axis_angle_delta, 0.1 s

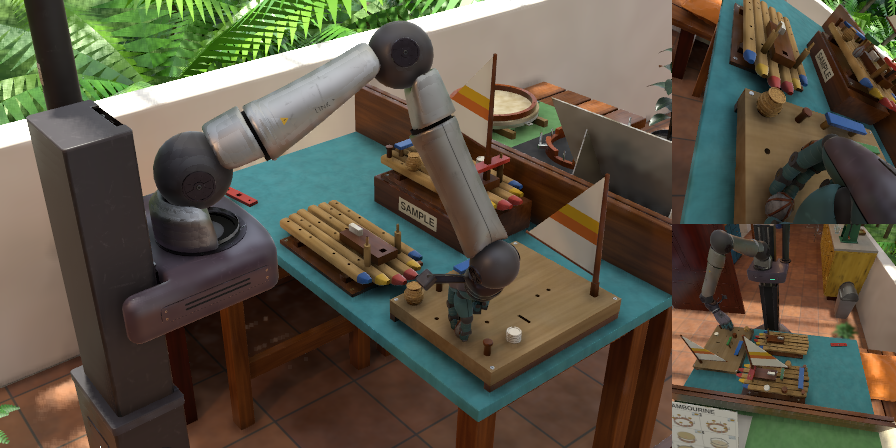R 456 -180 64, 0 0 -100, 51 86 0, 19, tips 15 28 125, 24 61 126, 7 63 126, -10 40 66, -22 39 60. Base. Camera -421 -1022 986, 51 70 -50, 80 -60 -3

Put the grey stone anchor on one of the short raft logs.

position: 0.0 0.0 0.0; gripper: 0.2; thumb: 0.2 1.4 -0.4; index: -0.1 -0.5 -0.2; middle: -0.1 -0.4 -0.2; ring: 0.0 0.0 -0.3; little: 0.1 0.1 -0.3
